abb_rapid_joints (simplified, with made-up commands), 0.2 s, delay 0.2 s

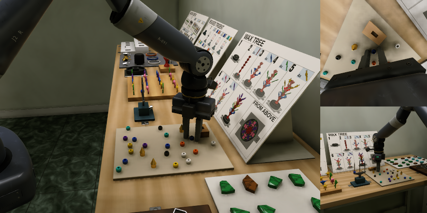R joints 18 57 69 0 54 -41, 577 -169 22, 0 0 -100, 39 -92 0, 24. Torso joints 546. Base. Camera 102 -608 420, 57 70 -43, 77 -63 -1
MoveAbsJ [18.1,56.6,69.1,-0.1,54.4,-41.2], v10, fine, tool0;
g_MoveTo 23.9;
Set_torso [546.3];
Set_base [0.0,0.0,0.0];

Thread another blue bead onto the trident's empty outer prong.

MoveAbsJ [18.3,56.9,69.1,0.4,53.9,-41.8], v10, fine, tool0;
g_MoveTo 0.0;
Set_base [0.2,0.0,0.0];
